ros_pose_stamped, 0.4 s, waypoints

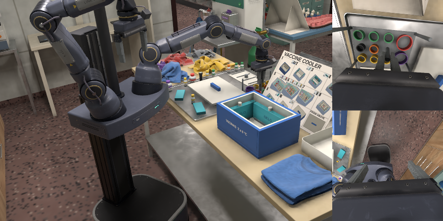R 332 -200 504, 0 0 -100, 0 -100 0, 110. L 464 648 68, 0 0 -100, -50 -86 1, 14. Base. Camera 1124 -1027 883, -56 68 -48, 80 59 -10
right_pose: {position: {x: 0.3315, y: -0.2003, z: 0.5040}, orientation: {x: 1.000, y: 0.000, z: -0.001, w: 0.001}}
right_gripper: {position: 0.1100}
left_pose: {position: {x: 0.4645, y: 0.6480, z: 0.0683}, orientation: {x: 0.965, y: -0.261, z: -0.001, w: 0.002}}
left_gripper: {position: 0.0136}
base: {forward: 0.0000, left: 0.0000, turn_left: 0.000}

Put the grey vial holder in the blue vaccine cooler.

right_pose: {position: {x: 0.3317, y: -0.1999, z: 0.5040}, orientation: {x: 1.000, y: 0.000, z: -0.002, w: 0.000}}
left_pose: {position: {x: 0.4643, y: 0.6479, z: 0.0868}, orientation: {x: 0.965, y: -0.261, z: -0.001, w: 0.003}}
left_gripper: {position: 0.0002}
